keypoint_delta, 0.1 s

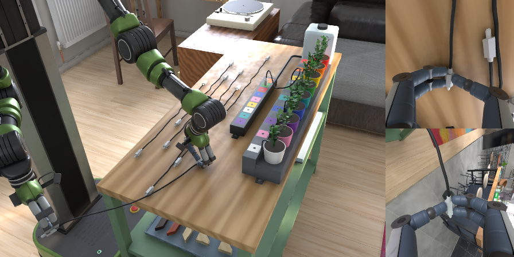R -398 731 562, 51 62 -59, 40 -79 -47, 7, tips 0 -12 129, 12 12 131, -12 12 131. L -26 824 890, 4 100 -5, -63 6 77, 6, tips 0 11 128, 12 -12 131, -12 -13 130. Base. Camera 1627, -4 61 79, 100 6 0

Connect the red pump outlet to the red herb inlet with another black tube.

R500500500503495497497505503t500507497i500490493m500493496 L500500501506500492498500502t500493496i500507496m500506497 B500500500
